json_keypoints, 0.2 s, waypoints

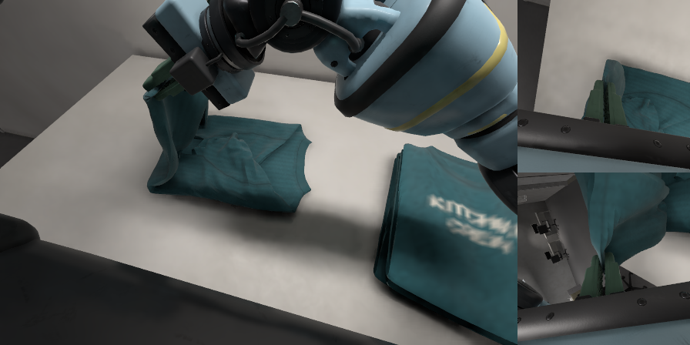R 432 216 1056, 0 84 -55, 6 -55 -83, 6. L 637 240 1058, 15 50 -85, 10 -87 -49, 4. Base. Head 14 54. Camera 206 18 1231, 56 14 -81, 25 -97 0
{"right": {"points": [432.4, 115.5, 1121.7, 431.3, 222.9, 1066.7, 433.0, 208.7, 1045.1]}, "left": {"points": [618.3, 180.1, 1161.0, 637.9, 229.4, 1052.7, 635.5, 250.2, 1064.3]}, "base": [0.0, 0.0, 0.000], "head": [0.251, 0.950]}

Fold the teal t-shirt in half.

{"right": {"points": [435.3, 92.2, 1107.5, 434.1, 193.6, 1042.2, 435.5, 178.7, 1023.4]}, "left": {"points": [617.2, 154.3, 1139.5, 639.4, 199.9, 1030.3, 637.3, 217.7, 1039.1]}, "base": [-0.2, -0.1, 0.000], "head": [0.250, 0.950]}
